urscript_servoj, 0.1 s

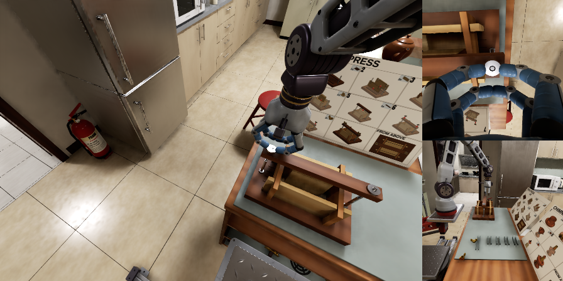R joints -32 10 128 0 42 -58, 632 212 154, 0 0 -100, 1 100 0, 17, tips 19 -17 131, 18 17 132, -18 5 130, -18 -6 130. Torso joints 368. Base. Camera 294 226 534, 55 29 -78, 47 -88 0
servoj([-0.5610, 0.1821, 2.2282, 0.0067, 0.7322, -1.0078])
rq_move(220)
set_thumb([0.019, -0.017, 0.131])
set_index([0.018, 0.017, 0.132])
set_middle([-0.018, 0.005, 0.130])
set_ring([-0.018, -0.006, 0.130])
set_torso([0.368])
set_base([0.000, 0.000, 0.0000])

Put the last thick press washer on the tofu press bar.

servoj([-0.5609, 0.1914, 2.2340, 0.0065, 0.7163, -1.0079])
rq_move(249)
set_thumb([0.019, -0.010, 0.128])
set_index([0.018, 0.006, 0.126])
set_middle([-0.018, -0.002, 0.126])
set_ring([-0.018, 0.003, 0.125])
set_base([0.000, 0.000, 0.0001])
